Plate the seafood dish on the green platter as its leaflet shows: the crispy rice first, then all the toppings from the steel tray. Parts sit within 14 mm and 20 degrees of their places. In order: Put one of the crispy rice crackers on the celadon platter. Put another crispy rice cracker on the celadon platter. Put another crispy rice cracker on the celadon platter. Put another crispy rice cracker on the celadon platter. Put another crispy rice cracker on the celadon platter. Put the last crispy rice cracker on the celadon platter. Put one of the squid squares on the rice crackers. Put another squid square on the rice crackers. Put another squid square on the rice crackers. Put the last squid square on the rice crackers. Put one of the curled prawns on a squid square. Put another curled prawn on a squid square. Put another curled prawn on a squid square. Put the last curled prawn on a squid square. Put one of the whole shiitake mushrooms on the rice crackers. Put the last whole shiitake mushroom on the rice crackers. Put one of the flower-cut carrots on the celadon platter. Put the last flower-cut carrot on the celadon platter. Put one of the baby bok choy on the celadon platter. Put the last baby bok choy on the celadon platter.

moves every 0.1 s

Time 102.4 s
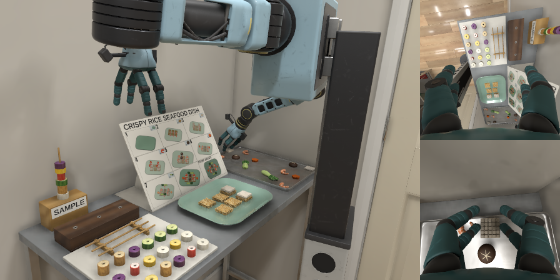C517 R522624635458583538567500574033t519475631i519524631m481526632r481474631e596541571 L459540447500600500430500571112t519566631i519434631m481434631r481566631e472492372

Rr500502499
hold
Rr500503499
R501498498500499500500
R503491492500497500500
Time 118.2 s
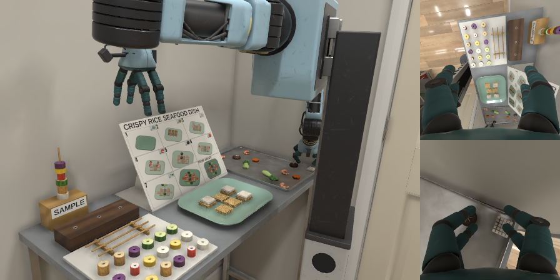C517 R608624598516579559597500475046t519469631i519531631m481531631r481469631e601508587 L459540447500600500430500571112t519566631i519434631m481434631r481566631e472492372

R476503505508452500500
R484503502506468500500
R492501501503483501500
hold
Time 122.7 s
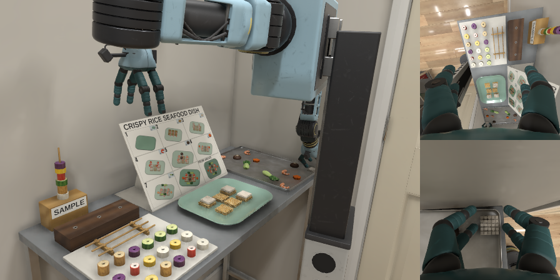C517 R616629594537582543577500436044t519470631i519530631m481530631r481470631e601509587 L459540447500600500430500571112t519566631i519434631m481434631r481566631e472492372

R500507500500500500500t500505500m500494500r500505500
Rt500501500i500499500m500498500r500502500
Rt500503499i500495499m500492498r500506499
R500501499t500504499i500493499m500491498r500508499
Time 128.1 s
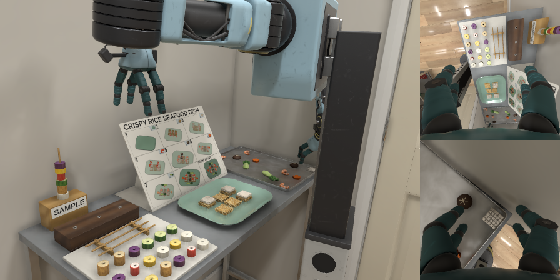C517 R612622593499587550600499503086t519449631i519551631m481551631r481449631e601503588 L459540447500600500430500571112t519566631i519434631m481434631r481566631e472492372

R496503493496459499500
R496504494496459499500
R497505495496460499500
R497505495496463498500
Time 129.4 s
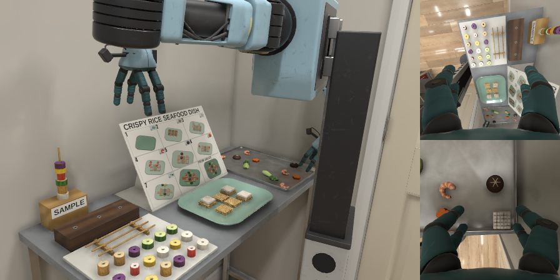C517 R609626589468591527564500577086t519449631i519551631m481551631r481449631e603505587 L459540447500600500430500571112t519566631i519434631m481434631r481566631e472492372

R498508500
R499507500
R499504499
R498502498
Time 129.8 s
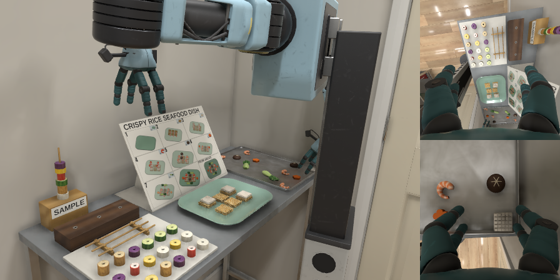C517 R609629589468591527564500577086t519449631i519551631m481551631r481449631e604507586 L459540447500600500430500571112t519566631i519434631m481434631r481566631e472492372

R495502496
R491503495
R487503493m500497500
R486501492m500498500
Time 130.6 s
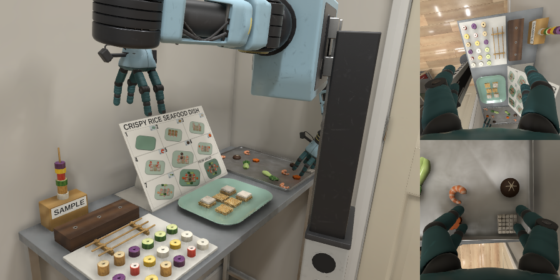C517 R602630586468591527564499577086t519449631i519551631m481552631r481449631e603507586 L459540447500600500430500571112t519566631i519434631m481434631r481566631e472492372

hold
hold
R500494500m500498500
R500489499
R501487499m500498500
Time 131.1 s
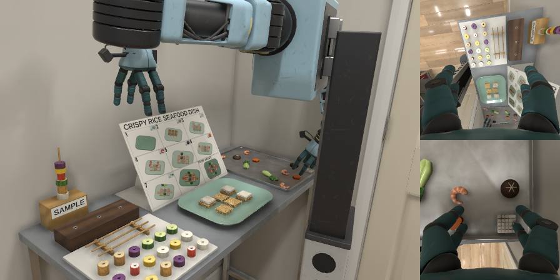C517 R602629586468591527564500577086t519449631i519551631m481551631r481449631e602506587 L459540447500600500430500571112t519566631i519434631m481434631r481566631e472492372

R501490499499502500500t500506500i500494500m500494500r500506500
R502492500500508500500t500512500i500488500m500488500r500512500
R502492501500515500500t500512500i500488500m500488500
R503492503500527500500t500512500i500489500m500488500r500511500
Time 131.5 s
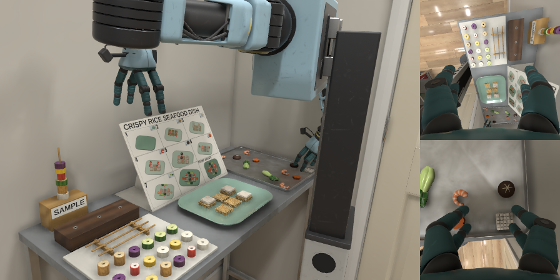C517 R602625586470591529570500572066t519459631i519542631m481541631r481458631e601503588 L459540447500600500430500571112t519566631i519434631m481434631r481566631e472492372

R504492504500537500500t500502500m500494500
R506494504500547500500t500504500i500494500m500494500r500506500
R507494504501553500500t500505500m500496500r500504500
R508495505501557500500t500505500i500495500m500496500r500504500
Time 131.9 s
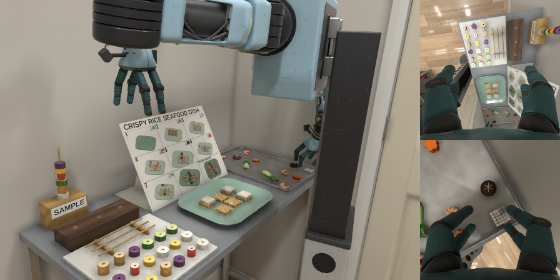C517 R604623588487591540595500530052t519466631i519534631m481534631r481466631e599501589 L459540447500600500430500571112t519566631i519434631m481434631r481566631e472492372

R509496504500558500500i500495499m500495499r500505499
R509497504500559500500t500505499i500489498m500490498r500511498
R509498503500559500500t500501500i500499500m500499500r500501500
R509498503500559499500
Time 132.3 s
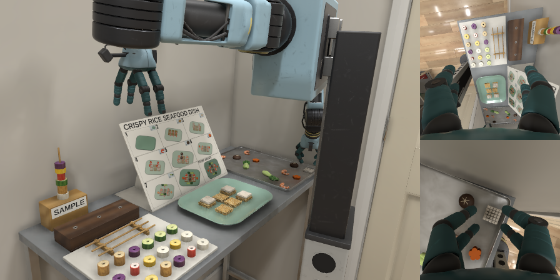C517 R608621590516591539593500462040t519471631i519527630m481527630r481473630e597499591 L459540447500600500430500571112t519566631i519434631m481434631r481566631e472492372

R508499502500558499500m500504501
R507500502500558500500t500499500
R506501501500558500500
R506502501500559500500
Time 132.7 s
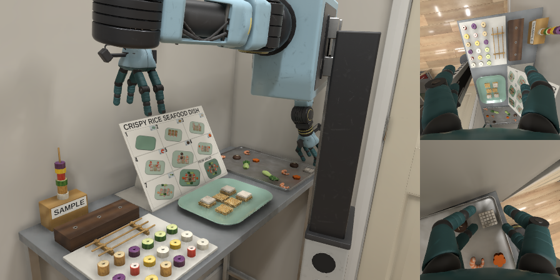C517 R611621590535591523555500416045t519469631i519530631m481530631r481469631e595496591 L459540447500600500430500571112t519566631i519434631m481434631r481566631e472492372

R505503500500559500500
R502505500500559500500
R501506499500557500500
R499506499500551501500
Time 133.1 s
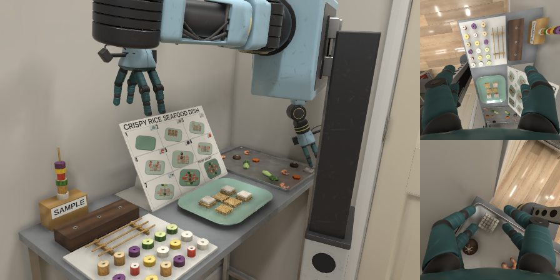C517 R613623589543590495489500401046t519469631i519531631m481531631r481469631e595497591 L459540447500600500430500571112t519566631i519434631m481434631r481566631e472492372

R499507499500544501500
R500507499500533501500
R500507499500522500500
R500504499500512500500
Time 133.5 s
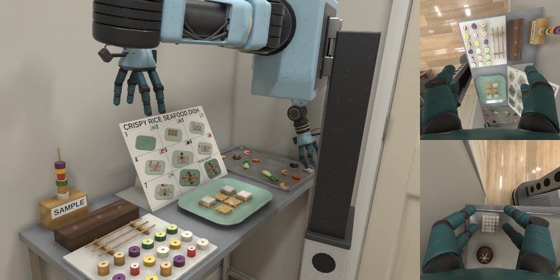C517 R612625589534591475441500419046t519469631i519531631m481531631r481469631e596500591 L459540447500600500430500571112t519566631i519434631m481434631r481566631e472492372

hold
hold
R501500499
hold
hold
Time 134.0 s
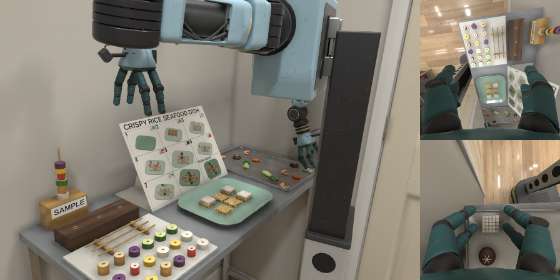C517 R612626589533591473437500422046t519469631i519531631m481531631r481469631e597501591 L459540447500600500430500571112t519566631i519434631m481434631r481566631e472492372

R502500497
R502500496500499501500
R502504496
R501509498
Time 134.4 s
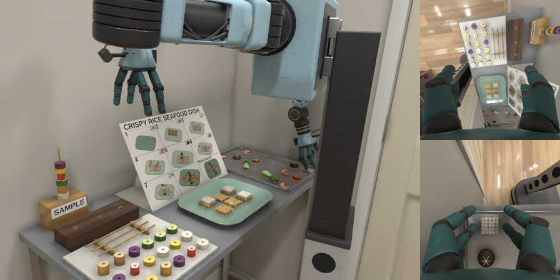C517 R612627588533591473438500422046t519469631i519531631m481531631r481469631e597501590 L459540447500600500430500571112t519566631i519434631m481434631r481566631e472492372

R501513498
R501513499t500505500i500495500m500495500r500505500
R501510499
R500507499t500505500i500495500m500495500r500505500
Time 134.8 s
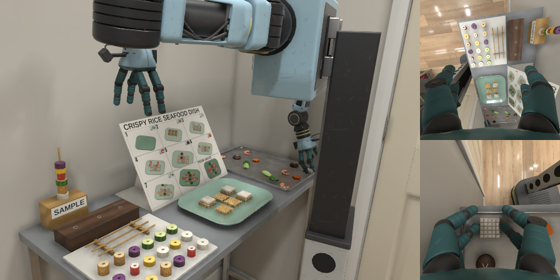C517 R613631588533591473438499422039t519472631i519528631m481528631r481472631e598506589 L459540447500600500430500571112t519566631i519434631m481434631r481566631e472492372

Ri500496499m500496499r500504499
Rt500505499i500491498m500491498r500510498
R501502500500500500500t500505499m500490498
R501500500i500493499r500510499
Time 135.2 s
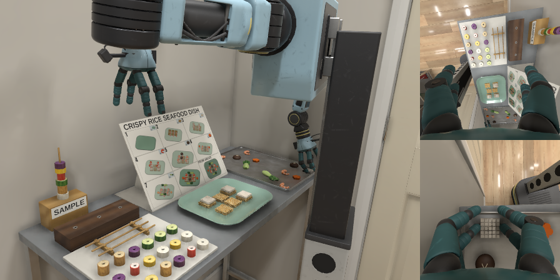C517 R612631588533591474438500422025t519478630i519519630m481525630r481475630e598506589 L459540447500600500430500571112t519566631i519434631m481434631r481566631e472492372

R501496500t500498501i500504502m500499501r500501501
R501491500i500506502
R501485500i500506501
R501482499r500502500
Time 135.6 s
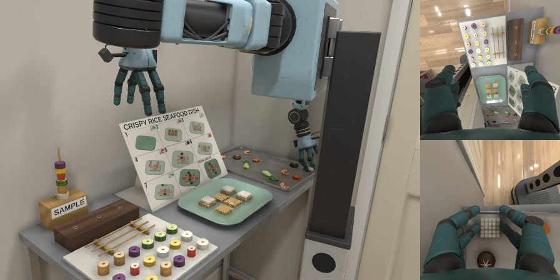C517 R612629588533591474438500422031t519476631i519523631m481526632r481474632e598503590 L459540447500600500430500571112t519566631i519434631m481434631r481566631e472492372

R500486499
R501492498r500503500
Rm500497499
R501499499r500503499
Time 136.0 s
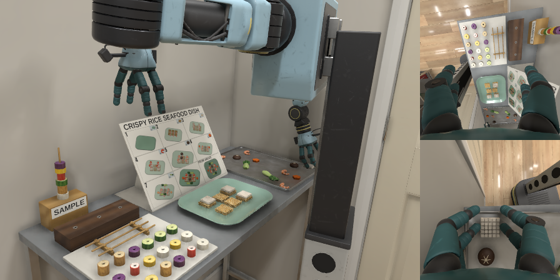C517 R612625588533591474438500422033t519476631i519525631m481526632r481474632e596500591 L459540447500600500430500571112t519566631i519434631m481434631r481566631e472492372

hold
R499498499r500503499
R495491494500502500500m500497499
R488485487500505500500r500504499
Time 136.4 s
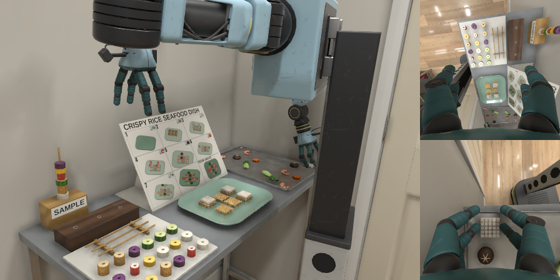C517 R612624587533591473437500422033t519476631i519525631m481526631r481475631e596499591 L459540447500600500430500571112t519566631i519434631m481434631r481566631e472492372

R472484472500511500500m500496499
R456489457500516500500
R444494446500522500500
R439497441500526500500
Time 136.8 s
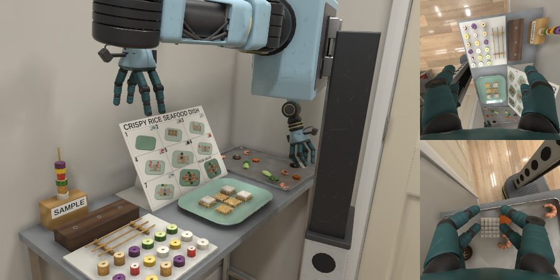C517 R597620573527591468423501436033t519476631i519525631m481526631r481475631e594494592 L459540447500600500430500571112t519566631i519434631m481434631r481566631e472492372

R436499439500529500500
R435500439499530501500m500495499r500504499
R436500439499530501500
R435500440499530501500
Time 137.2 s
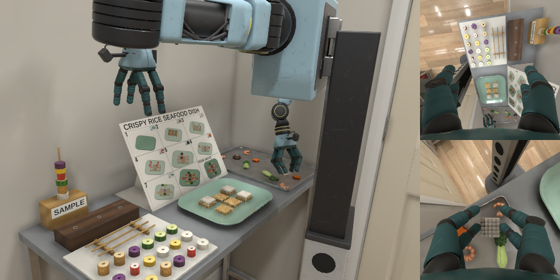C517 R576620552515591461406501466033t519476631i519525631m481525631r481475631e595500591 L459540447500600500430500571112t519566631i519434631m481434631r481566631e472492372

R435499440500530501500
R435499440500530501500r500505499
R436499441500530501500m500495499
R436499441500530501500e509559470
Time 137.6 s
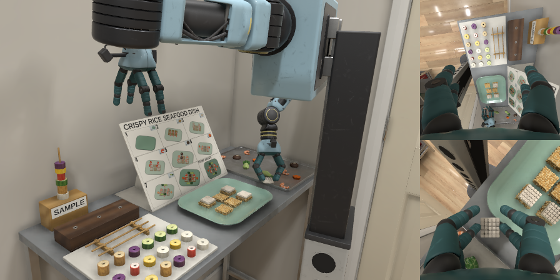C517 R556620534503591458400501495033t519476631i519525631m481525631r481475631e599515586 L459540447500600500430500571112t519566631i519434631m481434631r481566631e472492372

R436499442500530501500e507564461
R436499442500531501500m500494499r500505498
R436500443500531501500
R437500444500530501500
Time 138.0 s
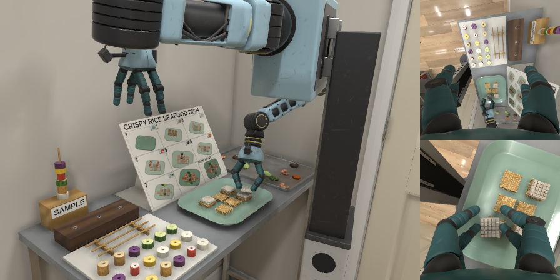C517 R532620511486591460406500535033t519476631i519525631m481525631r481475631e600537571 L459540447500600500430500571112t519566631i519434631m481434631r481566631e472492372

R443502449500527501500
R451503455500523501500
R464506466500517500500
R476508476500511500500r500506499
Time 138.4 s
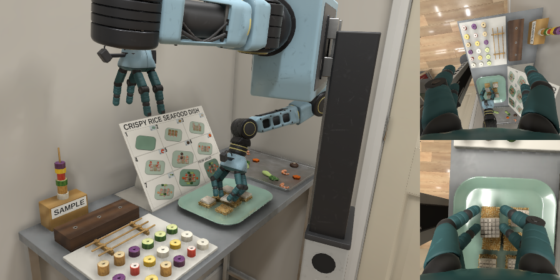C517 R515622496476591465418501557033t519476631i519525631m481525631r481475631e595553552 L459540447500600500430500571112t519566631i519434631m481434631r481566631e472492372

R488507487
R496504494500502501500m500494499r500506500
hold
hold
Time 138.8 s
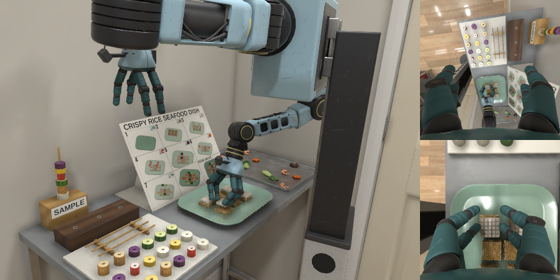C517 R513623494475591466420500560033t519476631i519525631m481525631r481475631e593556547 L459540447500600500430500571112t519566631i519434631m481434631r481566631e472492372

hold
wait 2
R501500501
R502500502r500507498
hold
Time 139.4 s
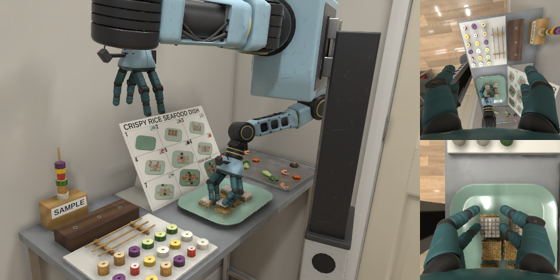C517 R513623494475591466420500560033t519476631i519525631m481525631r481475631e593556547 L459540447500600500430500571112t519566631i519434631m481434631r481566631e472492372

hold
hold
Rm500493498
hold
R501502500500501500500r500506498
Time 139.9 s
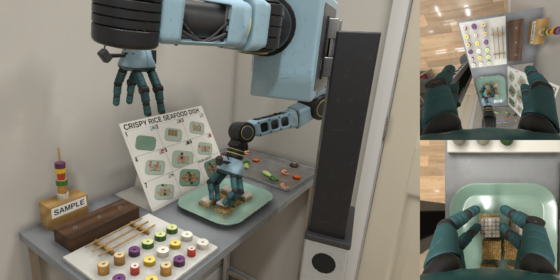C517 R513623494475591466420500560033t519476631i519525631m481525631r481476631e593555547 L459540447500600500430500571112t519566631i519434631m481434631r481566631e472492372

R501507499
R502510499t500493500i500506500m500501499r500499499
R502510499501501500500m500502499r500498499
Rm500503499r500497499
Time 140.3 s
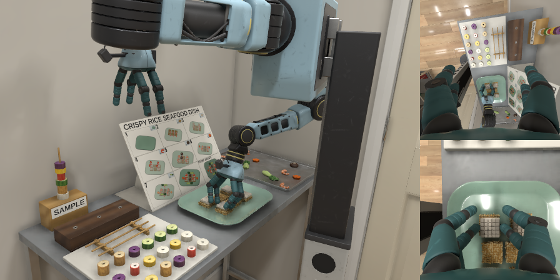C517 R513626494474591467421500561043t519470631i519529631m481526630r481474630e593556546 L459540447500600500430500571112t519566631i519434631m481434631r481566631e472492372

R501503500i500503500m500503499r500497499
R501501500m500504500r500496500
Rm500503501r500497501
hold
hold
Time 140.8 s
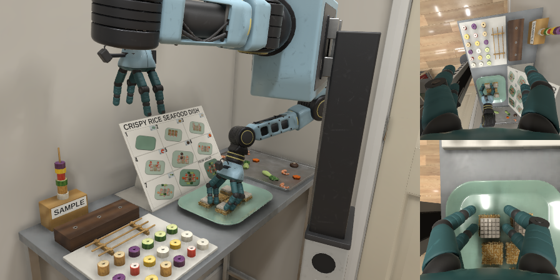C517 R513627494474591467421500561046t519469631i519531631m481531631r481469631e593556546 L459540447500600500430500571112t519566631i519434631m481434631r481566631e472492372

R501494500m500501500
R502488502
R508480509
R517476519500498500500t500506500i500494500m500494500r500506500
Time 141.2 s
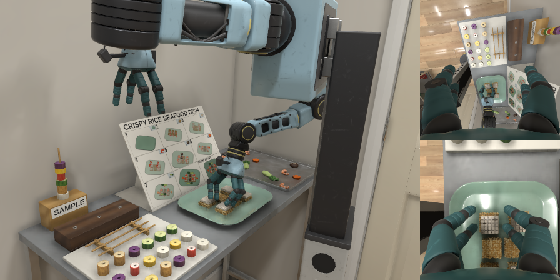C517 R514622495474591467421500561045t519469631i519531631m481531631r481469631e594555547 L459540447500600500430500571112t519566631i519434631m481434631r481566631e472492372

R531481535500491500500t500512500i500488500m500488500r500512500
R541489548500481500500t500512500i500488500m500488500r500512500
R549496556500467500500t500503499i500495499m500496499r500505499
R553499559500455499500t500506498i500491498m500491498r500509498
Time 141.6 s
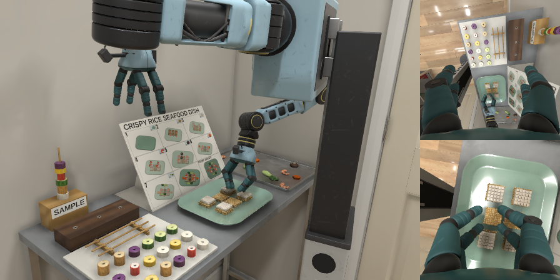C517 R526619508481591463411499546024t519480631i519520631m481521631r481480631e600544563 L459540447500600500430500571112t519566631i519434631m481434631r481566631e472492372

R554500561500446499500t500502500i500498500m500498500r500502500
R554500562500441499500t500505499i500494499m500494499r500506499
R554499563500439499500t500498501i500502501m500502501r500498501
R554499563499438499500t500499501i500502501m500501501r500498501
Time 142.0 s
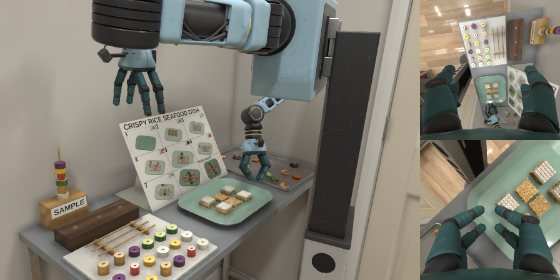C517 R546618532510591461404500473018t519483631i519516630m481517630r481484630e596527582 L459540447500600500430500571112t519566631i519434631m481434631r481566631e472492372

R555499563499438499500
R554500564499438499500
R554500565500438499500
R553500566501438499500
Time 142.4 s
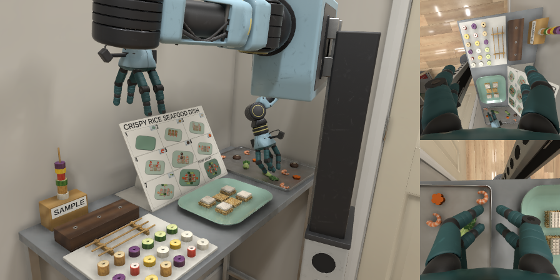C517 R564619555534591477445499416020t519482631i519518631m481518631r481482631e595516588 L459540447500600500430500571112t519566631i519434631m481434631r481566631e472492372

R552500566501438498500
R550502565501439498500
R545507560501442499500
R539513553501448499500
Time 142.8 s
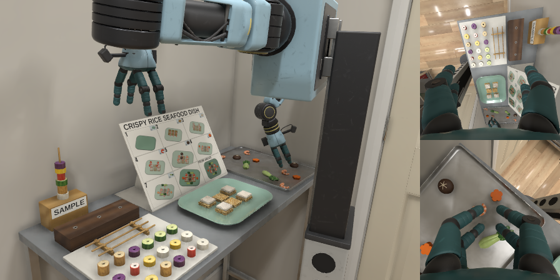C517 R579620577541591504512499401020t519482631i519518631m481518631r481482631e595507590 L459540447500600500430500571112t519566631i519434631m481434631r481566631e472492372

R528517538501459499500
R517518524501472499500
R508513511501484500500
R503507504
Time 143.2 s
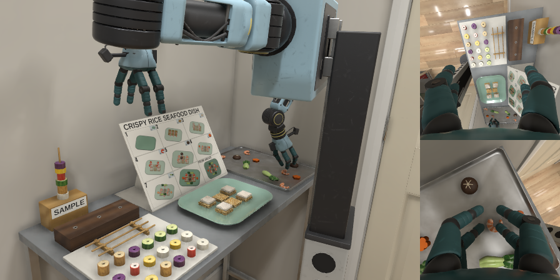C517 R585626586538591518542500409020t519482631i519518631m481518631r481482631e596508590 L459540447500600500430500571112t519566631i519434631m481434631r481566631e472492372

hold
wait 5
R500499499
hold
hold
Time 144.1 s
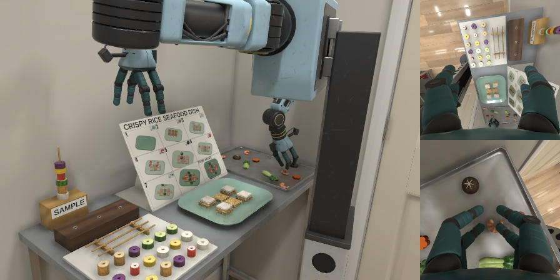C517 R585626586538591518543500410020t519482631i519518631m481518631r481482631e596508589 L459540447500600500430500571112t519566631i519434631m481434631r481566631e472492372

hold
R501505500
R501511501500501500500
R500514501
R500513500t500505500i500495500m500495500r500505500
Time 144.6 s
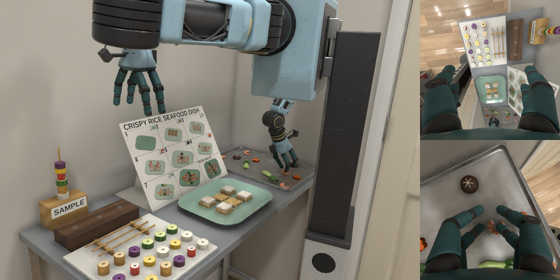C517 R585629586538591518543500409020t519482631i519518631m481518631r481482631e596511589 L459540447500600500430500571112t519566631i519434631m481434631r481566631e472492372

R500510500
R500507499t500502500i500497500m500498500r500502500
Rt500503498i500495498m500495498r500505498
Rt500505498i500493497m500493497r500507497
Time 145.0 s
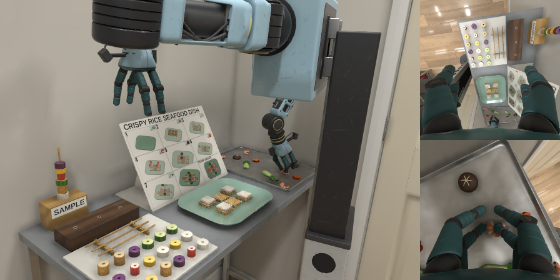C517 R585631586538591518542500409011t519487631i519514631m481514630r481486631e596513588 L459540447500600500430500571112t519566631i519434631m481434631r481566631e472492372

R501502500
R501500500t500503499i500495498m500493498r500507498
R501495499
R501490499i500499500
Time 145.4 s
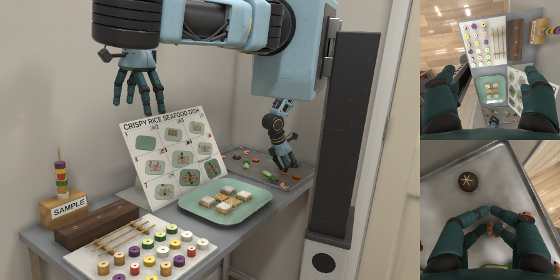C517 R585631586538591518543500410000t519491629i519507628m481513630r481487630e597513588 L459540447500600500430500571112t519566631i519434631m481434631r481566631e472492372

R501485499m500494498
R501482499
R501487499
hold
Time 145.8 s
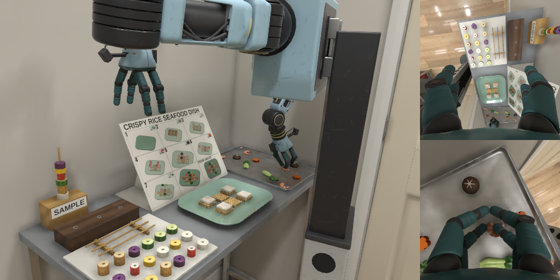C517 R585626586538591518543500410000t519491629i519507628m481513630r481487630e596508590 L459540447500600500430500571112t519566631i519434631m481434631r481566631e472492372

hold
R500499499
hold
hold
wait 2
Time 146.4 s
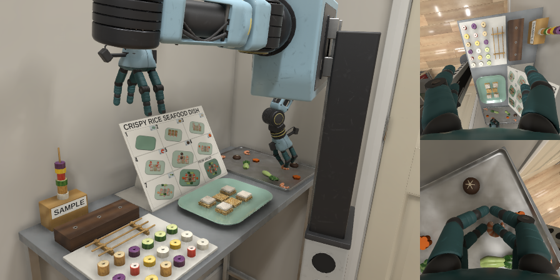C517 R585625586538591518543500409000t519491629i519507628m481513630r481487630e596507590 L459540447500600500430500571112t519566631i519434631m481434631r481566631e472492372

R498490496500505500500
R493481491500512500500
R481478478500526500500
R468482466500538500500
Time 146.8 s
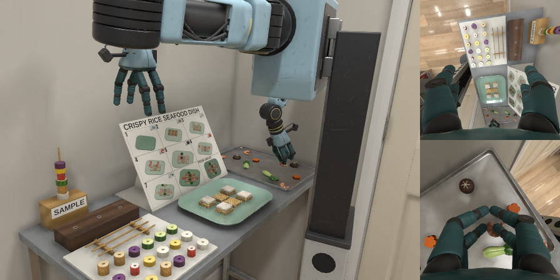C517 R581620582541591511526500403000t519491629i519507628m481513630r481487630e595504591 L459540447500600500430500571112t519566631i519434631m481434631r481566631e472492372

R457489455500549500500
R453495450499555500500
R451498449499558500500
R450500449499559500500
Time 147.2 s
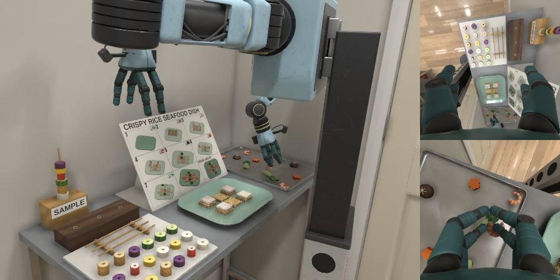C517 R566618565539591485464501407000t519491629i519507628m481513630r481487630e594511589 L459540447500600500430500571112t519566631i519434631m481434631r481566631e472492372

R448500449499559500500
R447500450499560500500
R447500451499560501500
R447500452499560501500
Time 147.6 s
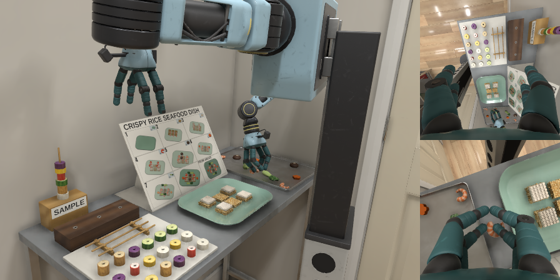C517 R550618549524591465417501444000t519491629i519507628m481513630r481487630e593520587 L459540447500600500430500571112t519566631i519434631m481434631r481566631e472492372

R447500453500560501500
R447500454500559501500
R449501456500557501500
R453503460499552501500
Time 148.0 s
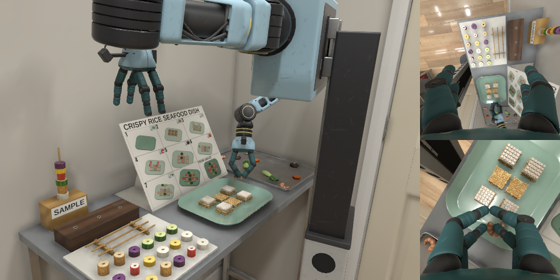C517 R532618533497591459400501509000t519491629i519507628m481513630r481487630e594529582 L459540447500600500430500571112t519566631i519434631m481434631r481566631e472492372

R463506468499541501500
R474507478499528501500
R486506488500515501500
R494503495500507501500
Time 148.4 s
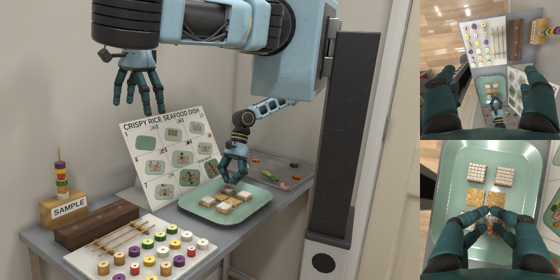C517 R521620524481591462411501546000t519491629i519507628m481513630r481487630e595538574 L459540447500600500430500571112t519566631i519434631m481434631r481566631e472492372

hold
hold
hold
R501500500501503501500
R501501500501506501500
